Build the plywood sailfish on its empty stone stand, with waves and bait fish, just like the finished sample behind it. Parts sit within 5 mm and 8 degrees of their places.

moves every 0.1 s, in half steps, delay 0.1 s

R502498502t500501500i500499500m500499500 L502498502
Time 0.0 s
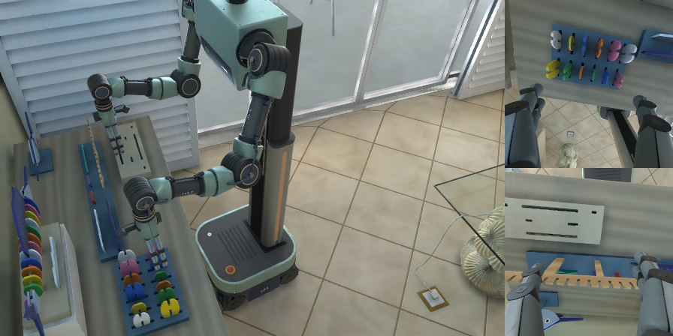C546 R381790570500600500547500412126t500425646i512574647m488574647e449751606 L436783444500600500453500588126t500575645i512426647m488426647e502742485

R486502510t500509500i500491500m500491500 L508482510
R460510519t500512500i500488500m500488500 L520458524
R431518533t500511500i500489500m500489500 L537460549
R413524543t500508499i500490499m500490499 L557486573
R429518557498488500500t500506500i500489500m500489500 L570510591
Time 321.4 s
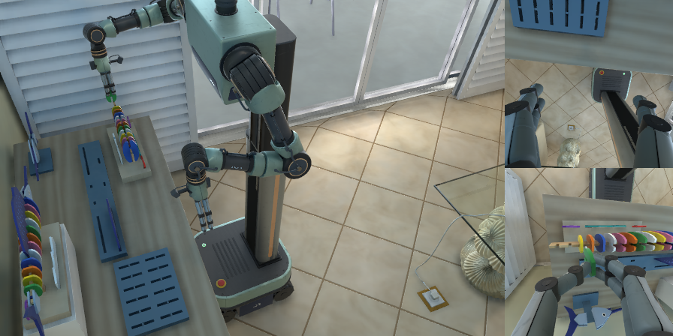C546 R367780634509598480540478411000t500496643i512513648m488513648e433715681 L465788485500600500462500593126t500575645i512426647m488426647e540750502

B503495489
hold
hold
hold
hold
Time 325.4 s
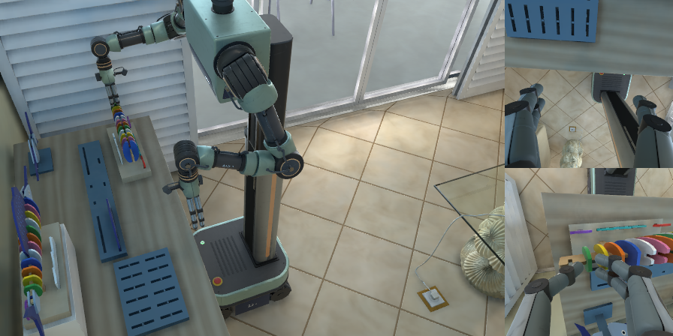C546 R367799638510597478536476410014t500485645i512516647m488516647e437730673 L462788486500600500464500593126t500575645i512426647m488426647e537750503

hold
hold
hold
R504474498t500489500i500507500m500508500
R502452500500504500500t500488500i500509500m500509500
R490450510502524498500
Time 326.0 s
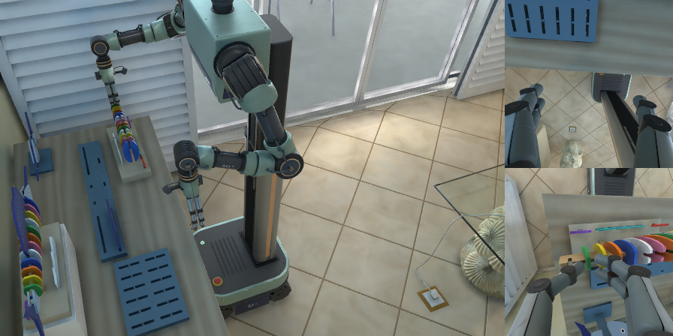C546 R367794638510597478535476409023t500480645i512520646m488520646e436727676 L462788486500600500464500593126t500575645i512426647m488426647e537750503

R478464522504546496500
R469484531504562494500
R465498533504568494500
R463506535506570494500
R463506535506570494500
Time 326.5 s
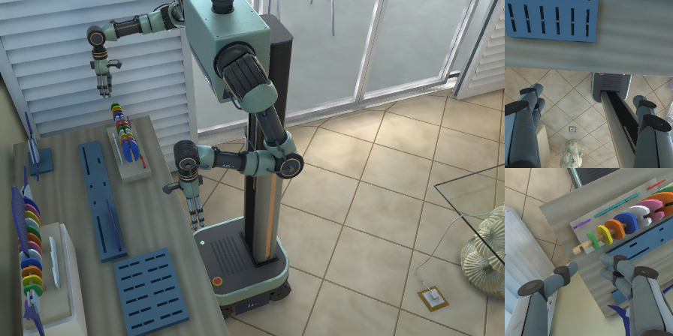C546 R359791645503598479485479403031t500475645i512524646m488524647e433723678 L462788486500600500464500593126t500575645i512426647m488426647e537750503

R465506535506570494500
R463506533506572494500
R463506533506572494500
R465506533506570496500
R463506535508572496500
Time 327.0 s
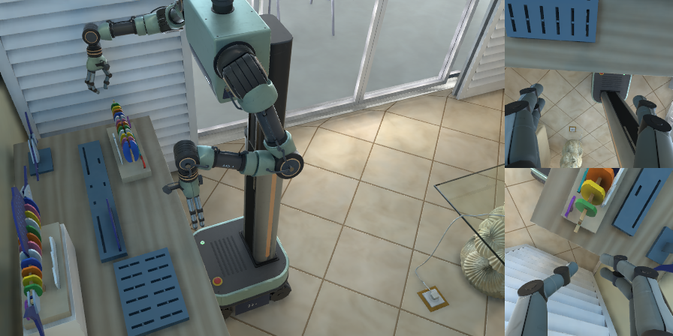C546 R349793655497599484430486430032t500475645i512524646m488524647e429725674 L462788486500600500464500593126t500575645i512426647m488426647e537750503

R463506535508572494500
R463506533506572494500
R463506533506570494500
R469506529506562496500
R476504524504550496500
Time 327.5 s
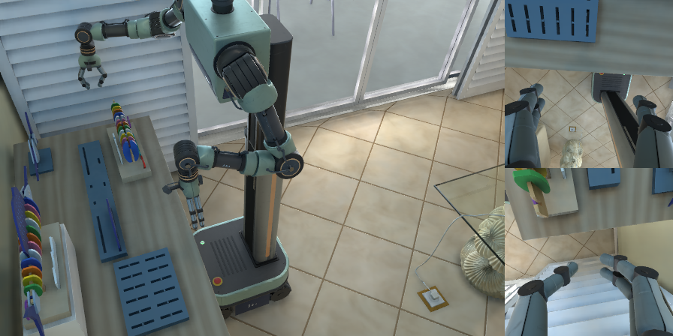C546 R339795663495600492402494483032t500475645i512524646m488524647e421727666 L462788486500600500464500593126t500575645i512426647m488426647e537750503

R488500514504530498500
R498496504502512500500
hold
hold
R502498500 B500500501
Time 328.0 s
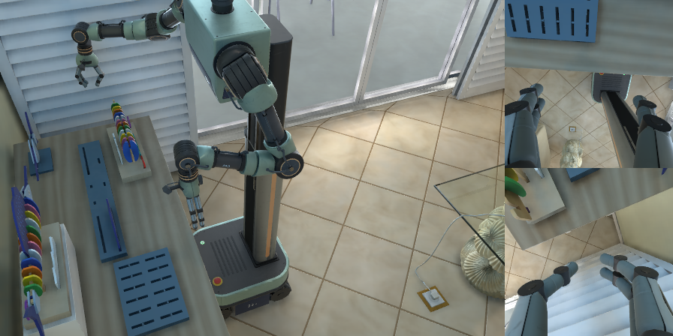C546 R337796665495600494400495497032t500475645i512524646m488524647e419727665 L462788486500600500464500593126t500575645i512426647m488426647e537750503

B505499509
B513497525
B523495543
B530494557
B536494567
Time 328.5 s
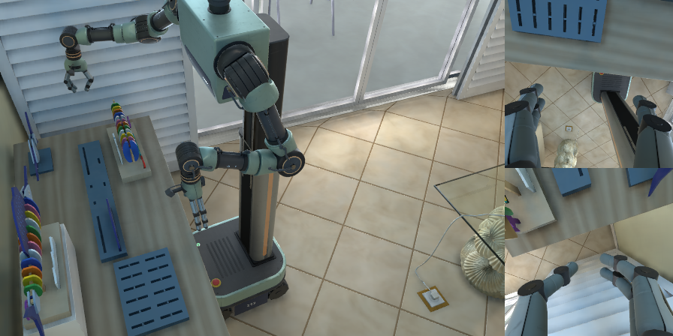C546 R321795647495600493401494486032t500475645i512524646m488524647e401727654 L464788481500600500454500589126t500575645i512426647m488426647e536750506

B536494569
B535494567
B529495558
B523496545
B513498527
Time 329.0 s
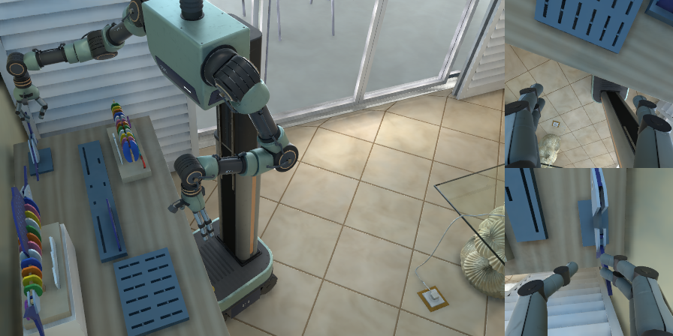C546 R291796601498600493407495465032t500475645i512524646m488524647e369727627 L467788471500600500436500577126t500575645i512426647m488426647e533749511

hold
R506496504
hold
hold
hold
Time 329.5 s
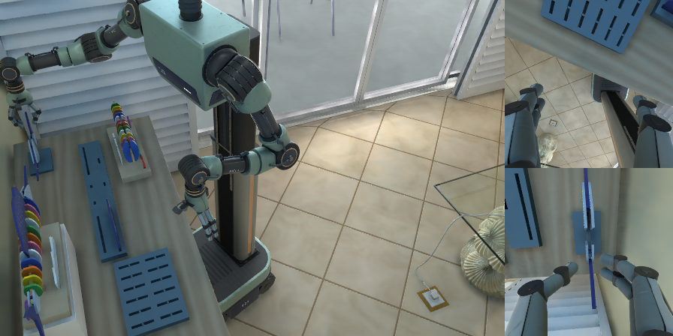C546 R290795598497600492407494463032t500475645i512524646m488524647e367727625 L469788471500600500435500576126t500575645i512426647m488426647e533750512

hold
hold
hold
hold
hold
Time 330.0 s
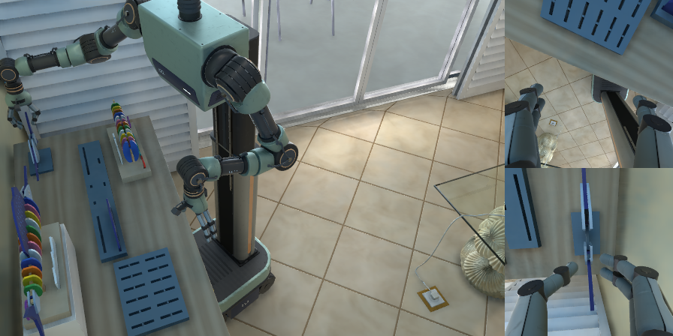C546 R290796597497600492407495463032t500475645i512524646m488524647e367727624 L468788470500600500435500576126t500575645i512426647m488426647e533750512

R502522500
R498550498
R498570496
R498572498502500500500
R500560498
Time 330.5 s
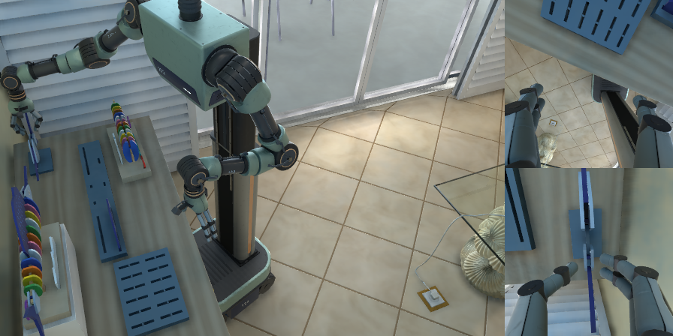C546 R289809597498600492407495463032t500475645i512524646m488524647e366729616 L468788470500600500435500576126t500575645i512426647m488426647e533750512

R502542500
R504520500
R504506500
hold
hold
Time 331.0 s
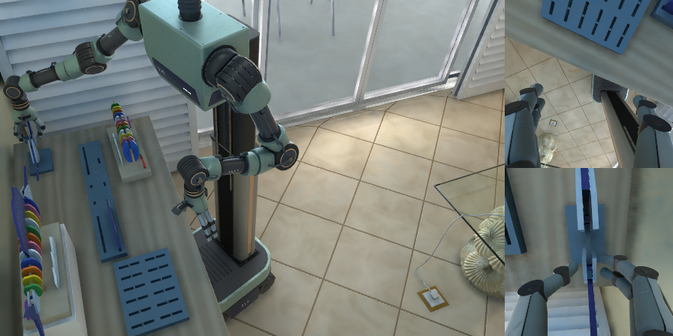C546 R289815597498600493407495463032t500475645i512524646m488524647e365730612 L468788470500600500435500576126t500575645i512426647m488426647e533750512

Rt500503500i500496500m500496500
R502496500t500504500m500495500
Rt500504500i500496500
Rt500504500i500495500m500495500
Rt500504500m500495500
Rt500504500i500496500m500495500
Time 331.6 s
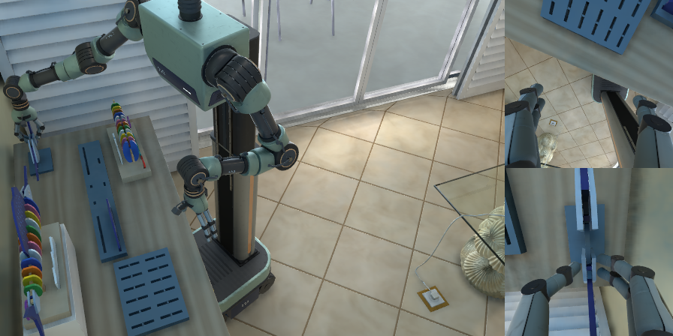C546 R289815597498600493407495463021t500480645i512519646m488518647e365730612 L468788470500600500435500576126t500575645i512426647m488426647e533750512

Rt500504500i500495500m500495500
Rt500504500m500499500
Rt500499500i500499500m500499500
Rt500511496i500492497m500491497
Rt500521489i500484493m500482492
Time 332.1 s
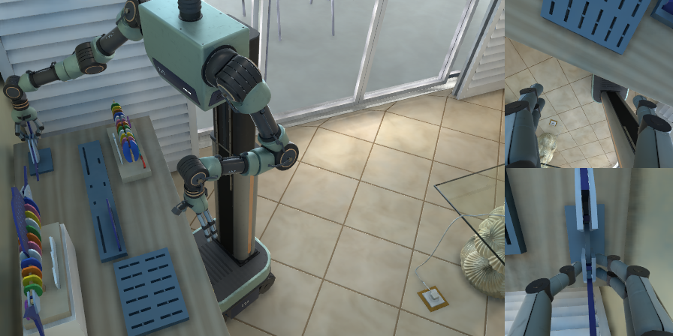C546 R289814597498600493407495463014t500484645i512515647m488515647e365730612 L468788470500600500435500576126t500575645i512426647m488426647e533750512

Rt500529484i500478489m500476488
Rt500527485m500477489
Rt500527485i500478490m500477489
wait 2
R502470500
R502444500
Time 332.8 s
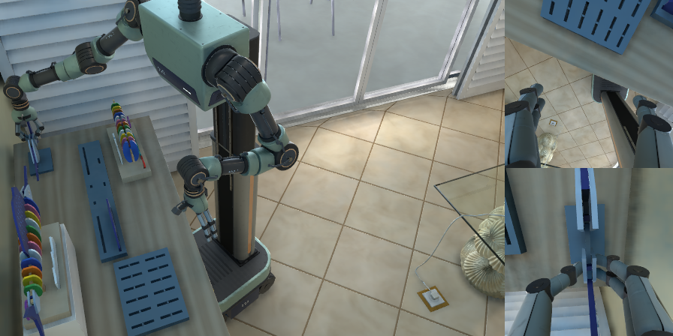C546 R289813597498600493407495463011t500486644i512514646m488514646e365730613 L468788470500600500435500576126t500575645i512426647m488426647e533750512

R502422502
R508412500
R534418497500490500500
R564430493502478500500
R588446492504468502500
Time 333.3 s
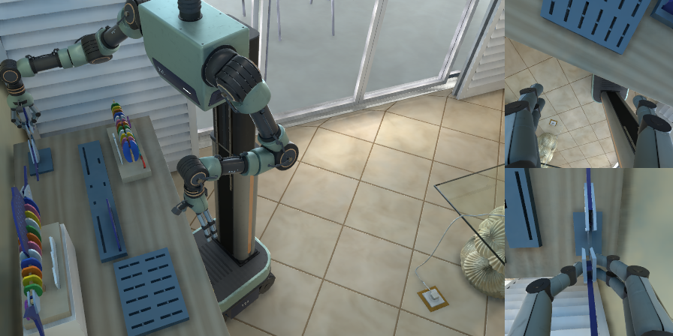C546 R294794596497600494410495457011t500486644i512514646m488514646e370727629 L468788470500600500435500576126t500575645i512426647m488426647e533750512

R604452490506462502500
R604464488506464502500
R590472488504468500500
R558482491502480500500
hold
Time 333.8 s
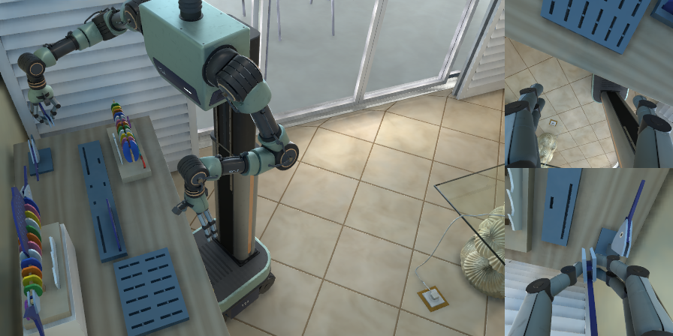C546 R317785594496600498426496433011t500486644i512514646m488514646e376713649 L468788470500600500435500576126t500575645i512426647m488426647e533750512

hold
R500498500498500498500
hold
hold
hold
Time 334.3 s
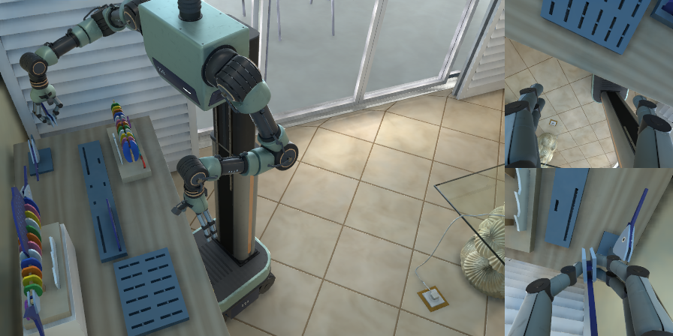C546 R317786594497600497426496433011t500486644i512514646m488514646e375712649 L468788470500600500435500576126t500575645i512426647m488426647e533750512

B497502493
B491506479
B483512461
B476517446
B471520436
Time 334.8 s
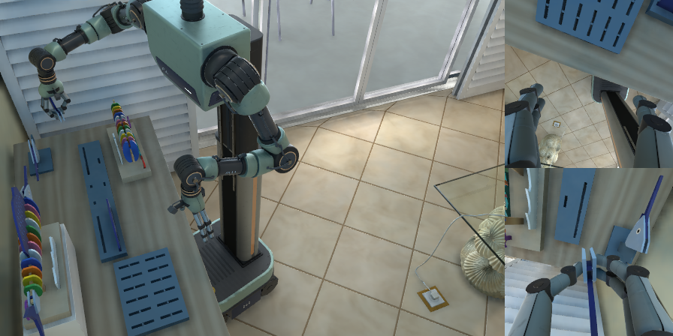C546 R327786609497600497420496441011t500486644i512514646m488514646e392712660 L465788472501600500442500582126t500575645i512426647m488426647e535749507

B469522431
B471521433
B474520438
B480515451
R492502496502500500500 B486510466
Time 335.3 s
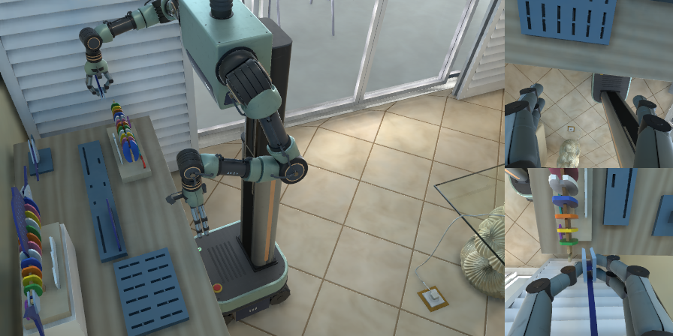C546 R361785642496600498408495460011t500486644i512514646m488514646e433712676 L465788477500600500462500592126t500575645i512426647m488426647e538750495

B493504483
R496500500
hold
hold
hold
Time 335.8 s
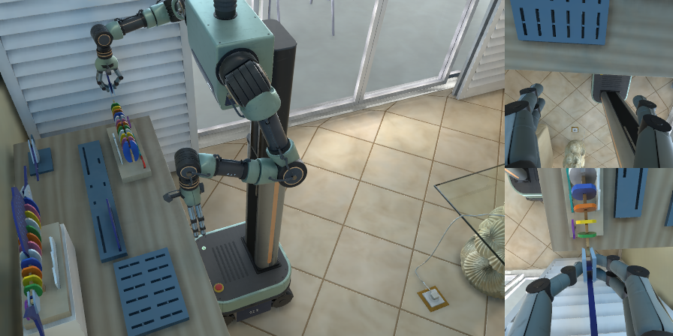C546 R364786646496600498407496463011t500486644i512514646m488514646e438713677 L463788478500600500465500594126t500575645i512426647m488426647e538750494

hold
hold
hold
hold
hold
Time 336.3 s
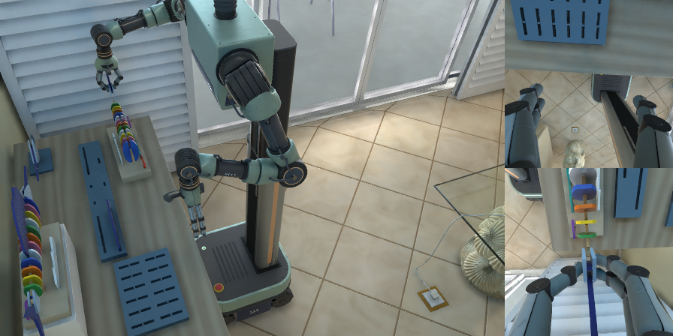C546 R364785645496600499407496463011t500486644i512514646m488514646e438713677 L464788477500600500465500594126t500575645i512426647m488426647e539750494

R504514496500498504500
R506530492500496506500
R508536492500498506500
R506532496
R504520498
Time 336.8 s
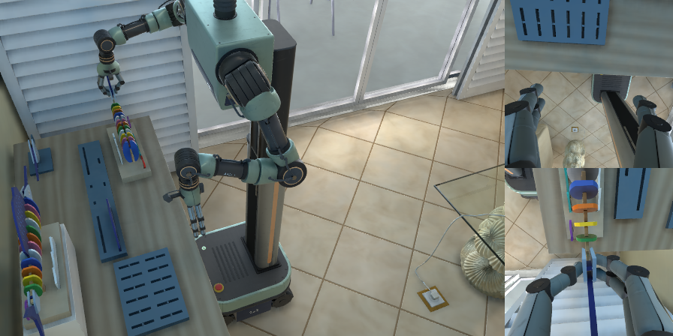C546 R365792644493600498408493461011t500486644i512514646m488514646e441718675 L464788477500600500465500594126t500575645i512426647m488426647e539750494

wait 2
R502498500
hold
R500498500500498500500
R498502500
R500516500
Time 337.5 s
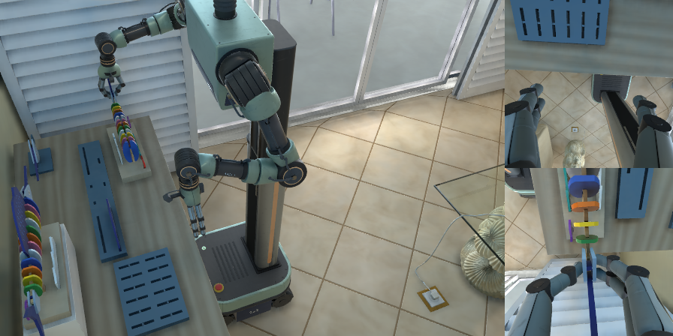C546 R365794644493600498408493461011t500486644i512514646m488514646e441720674 L464788477500600500465500594126t500575645i512426647m488426647e539750494

R502530498
R502538498
R502536500
R502526500496500500500
R500514500494500498500
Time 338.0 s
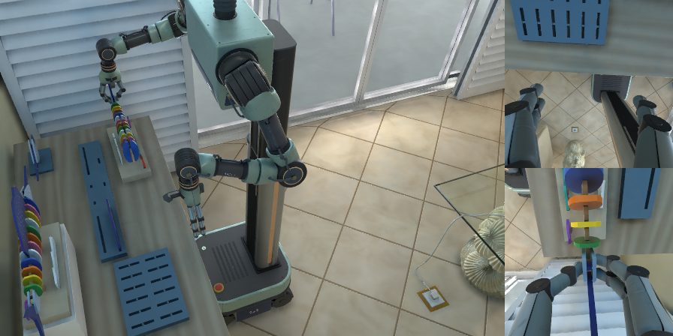C546 R364802645493600498408493461011t500486644i512514646m488514646e443727669 L463788477500600500465500594126t500575645i512426647m488426647e539750494

R500508500494500496500
R502506498494500496500
R504504498
R502500500498500500500
hold
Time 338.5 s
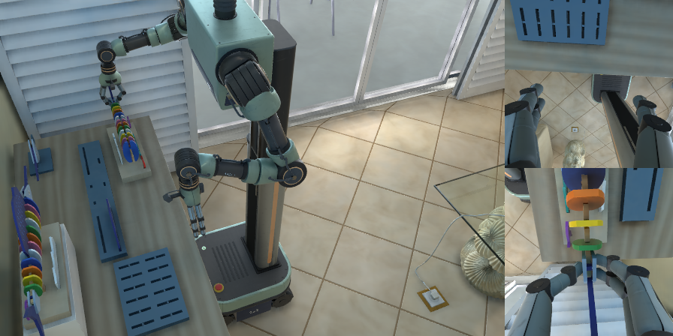C546 R364804644496600493408493461011t500486644i512514646m488514646e442728668 L463788477500600500465500594126t500575645i512426647m488426647e539750494

hold
R502496498t500520491i500483493m500482492
Rt500507497i500494498m500493498
Rt500499500i500501500m500501500
Rt500498500i500502500m500502500
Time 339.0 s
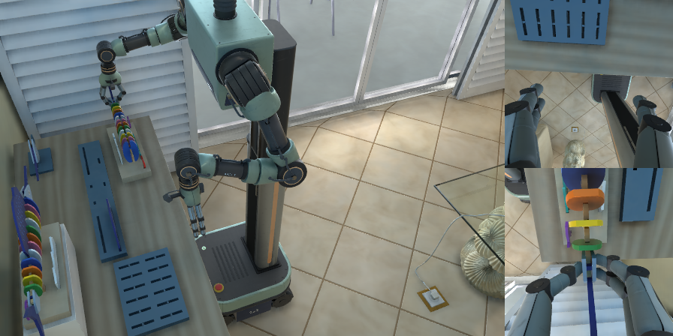C546 R364804644496600493408493461014t500484645i512515646m488515647e442728668 L463788477500600500465500594126t500575645i512426647m488426647e539750494

Rt500498500i500503500m500503500
Rt500497500i500504500m500504500
Rt500492500i500507500m500508500
Rt500494500
hold
Rt500498501
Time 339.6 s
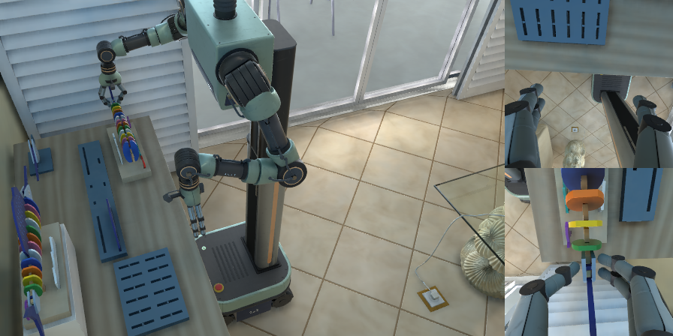C546 R364804644496600493408493461029t500476645i512522646m488523647e442728668 L463788477500600500465500594126t500575645i512426647m488426647e539750494

hold
hold
R502466500
R500432502
R486408508502504500500
R466410515502510500500
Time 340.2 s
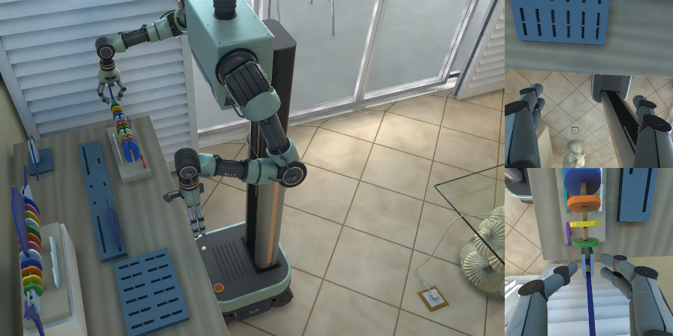C546 R364796645496600493408493461032t500475646i512523646m488524647e440720673 L463788477500600500465500594126t500575645i512426647m488426647e539750494

R431446529504518502500
R409492540506526502500
R407522540510532500500
R421530537512536498500
R452530525512534500500
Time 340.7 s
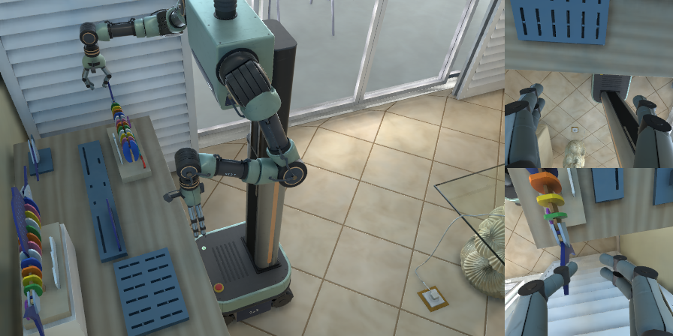C546 R345789654495600499402495481032t500475646i512523646m488524647e425727659 L463788477500600500465500594126t500575645i512426647m488426647e539750494

R480522514510528500500
R498512508508518500500
hold
hold
R502500498
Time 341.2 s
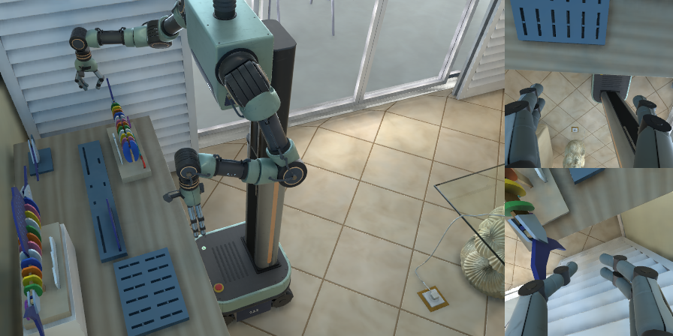C546 R340793657496600506400496497032t500475646i512523646m488524647e422729654 L464788477500600500465500594126t500575645i512426647m488426647e539750494

hold
hold
B502500504
B509502516
B518505534
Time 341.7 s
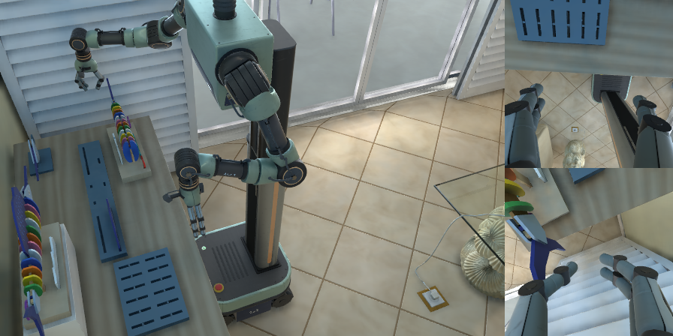C546 R339794656496600506400496496032t500475646i512523646m488524647e419729652 L464788477500600500464500593126t500575645i512426647m488426647e539750494

B526507550
B533509562
B537510569
B537511571
B533509563
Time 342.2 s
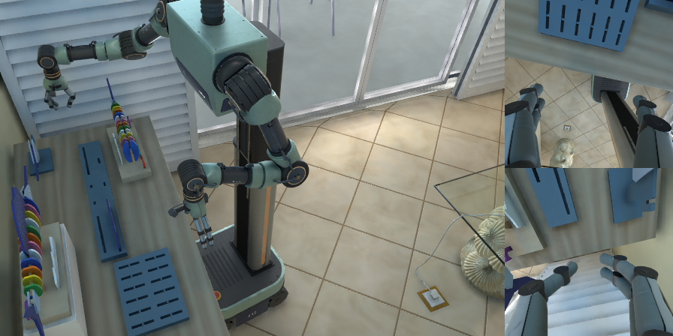C546 R310794611495600505403496476032t500475646i512524646m488524647e388729622 L469788461500600500446500584126t500575645i512426647m488426647e539750493

B527508553
B520505539
B510503522
hold
hold
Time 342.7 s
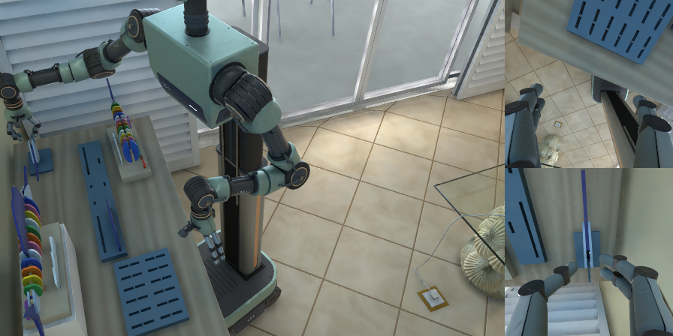C546 R297794576494600505407496463032t500475646i512524646m488524647e375729603 L475788450500600500434500575126t500575645i512426647m488426647e540749493

hold
hold
hold
hold
hold
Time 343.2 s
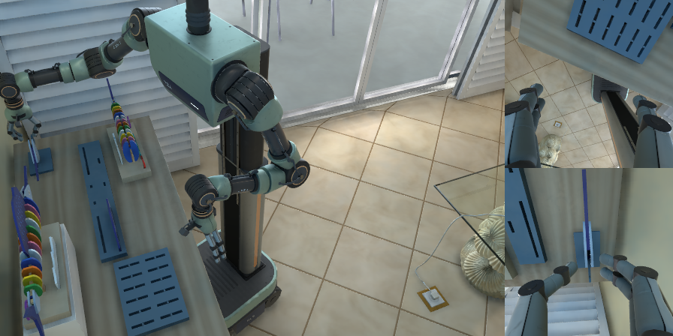C546 R297794577494600504407496463032t500475646i512524646m488524647e375729602 L475788451500600500435500576126t500575645i512426647m488426647e540750492

hold
hold
hold
R502524500
R502550498
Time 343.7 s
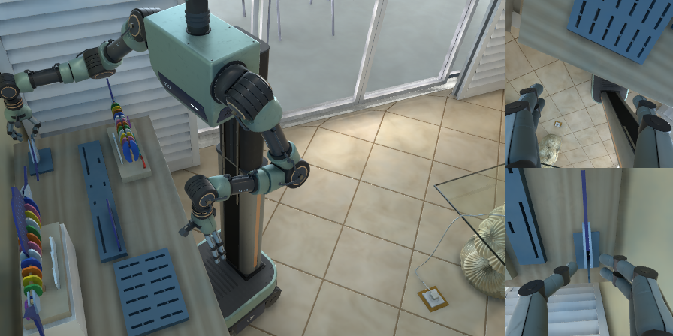C546 R297794577494600504407496463032t500475646i512524646m488524647e375729602 L475788451500600500435500576126t500575645i512426647m488426647e540750492

R502570496500500502500
R500570498
R502560500
R504542500
R504520500
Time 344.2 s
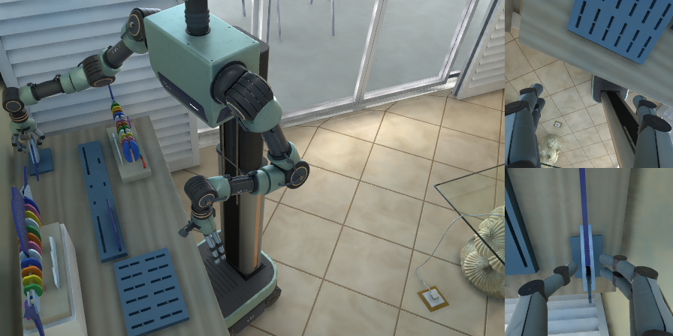C546 R297811577493600504407495463032t500475646i512524646m488524647e375733594 L475788451500600500435500576126t500575645i512426647m488426647e540750493

hold
hold
hold
Rt500506500i500496500m500495500
hold
Rt500506500i500496500m500495500
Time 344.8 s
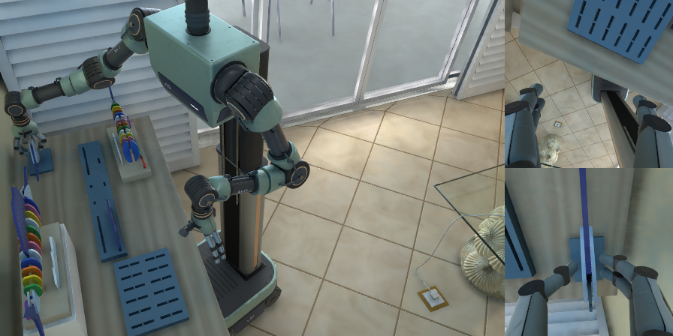C546 R297813577493600504407495463027t500478646i512522646m488522647e375733594 L475788451500600500435500576126t500575645i512426647m488426647e540750492

Rt500506500i500496500m500495500
Rt500506500i500496500m500495500
Rt500506500i500496500m500495500
Rt500500499i500496501m500495500
Rt500503499i500499500m500499500
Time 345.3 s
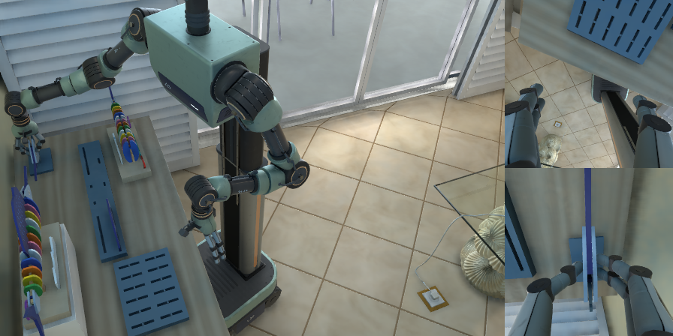C546 R297812577493600504407495463015t500484646i512517647m488516647e375733594 L475788451500600500435500576126t500575645i512426647m488426647e540750492

Rt500514494i500492497m500491496
Rt500525488i500484493m500483492
Rt500531482i500478489m500477488
Rt500529483m500477489
Rt500529483
Ri500478490
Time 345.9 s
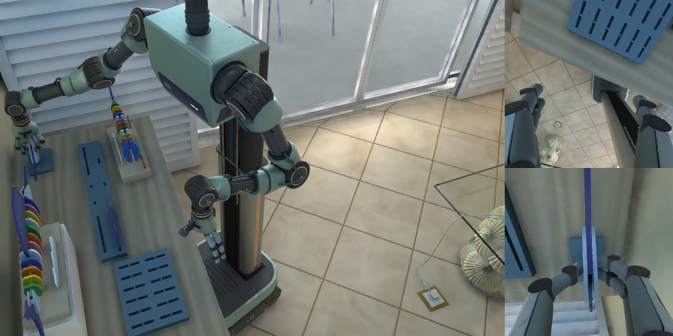C546 R297813577493600504407495463011t500487645i512515646m488514646e375733594 L475788451500600500435500576126t500575645i512426647m488426647e540750492

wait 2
R502464500
R502430500
R502402502
R506394502
R516394498498496500500
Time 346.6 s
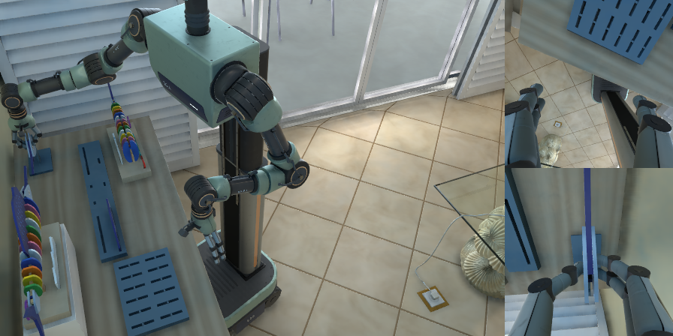C546 R297798577493600504407495463011t500487645i512515646m488514646e375730602 L475788451500600500435500576126t500575645i512426647m488426647e540750493

R530406495496494498500
R542412495494490496500
R548420495494488496500
R546430495494488496500
R538444495494492496500
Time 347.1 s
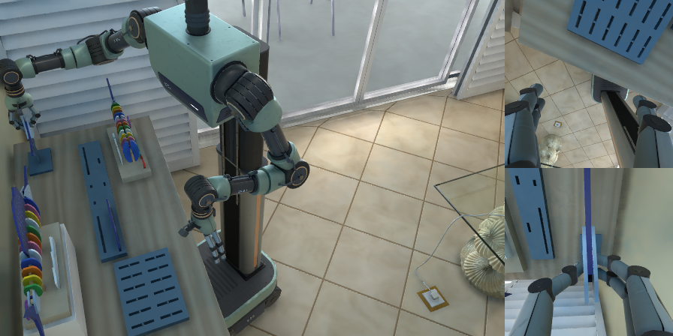C546 R305776575494600501410495456011t500487645i512515646m488514646e376718619 L475788451500600500435500576126t500575645i512426647m488426647e540750492

R522468496
R510488496498498498500
hold
hold
hold
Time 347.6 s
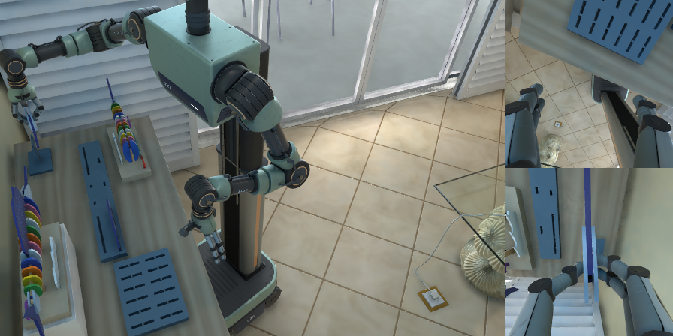C546 R309771574496600498412495453011t500487645i512515646m488514646e376714622 L475788451500600500435500576126t500575645i512426647m488426647e540750492

B497505499
B493513498
R506494500 B486523497
B481531496
Rt500528484i500477489 B476540494
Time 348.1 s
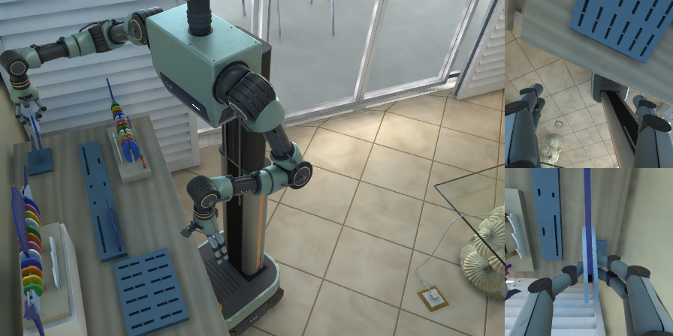C546 R314771574496600498411496454011t500487645i512515646m488514646e385714621 L480788449501600500435500576126t500575645i512426647m488426647e549749489

B472547493
B469553492
B466557491
B465559491
B464560491
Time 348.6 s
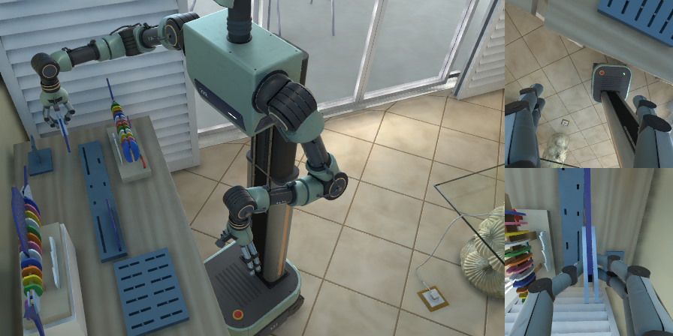C546 R345771568496600498410495456011t500487645i512515646m488514646e417714613 L507788439500600500437500578126t500575645i512426647m488426647e577750477

B463562491
B465560491
B466557491
B469553492
B472546493
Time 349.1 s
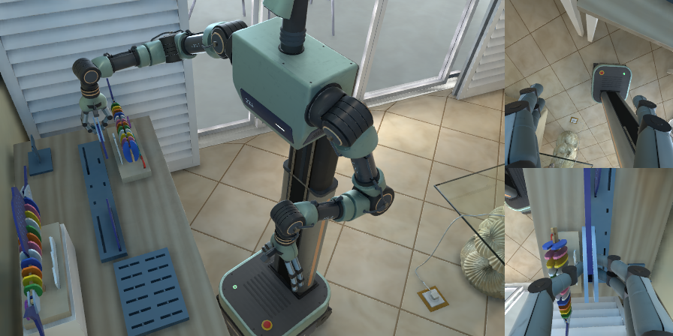C546 R380770561496600498409495459011t500487645i512515646m488514646e452714604 L538788427500600500440500580126t500575645i512426647m488426647e607750463

B476539494
B481531495
B486523497
B492513498
hold
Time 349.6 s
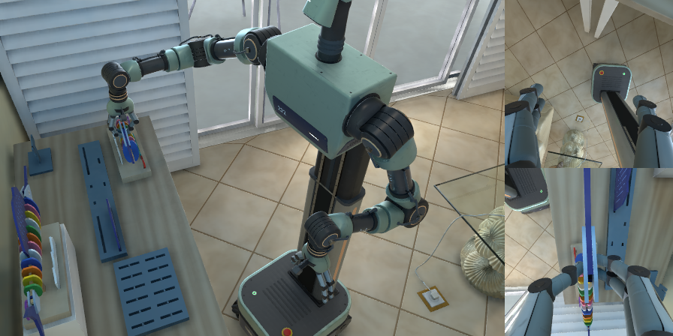C546 R399770556495600499408495461011t500487645i512515646m488514646e470714599 L555788420500600500441500581126t500575645i512426647m488426647e622750456

hold
hold
hold
hold
hold
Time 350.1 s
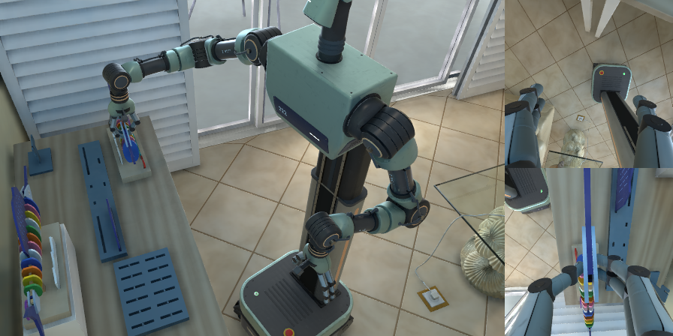C546 R398771557496600498408496461011t500487645i512515646m488514646e470714599 L554788420500600500441500581126t500575645i512426647m488426647e622750456

hold
hold
hold
R504518508502498502500
R508538516502496502500
